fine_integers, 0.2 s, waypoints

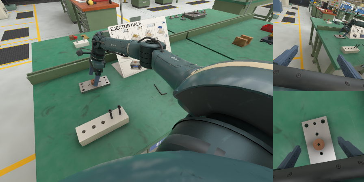R 643 -277 54, 13 36 -92, 95 -33 0, 104. L 278 390 265, 79 -53 -32, -56 -83 0, 110. Base. Head -46 45. Camera 86 -58 498, 49 -50 -71, -72 -70 0
64304,-27721,5362,-23420,-16690,-4737,10358,27752,39036,26457,22031,-6756,15866,11000,0,0,0,-7970,7873

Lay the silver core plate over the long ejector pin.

64315,-27784,5458,-23430,-16680,-4741,10358,27757,39042,26463,22033,-6756,15869,11000,31,27,5,-7968,7873
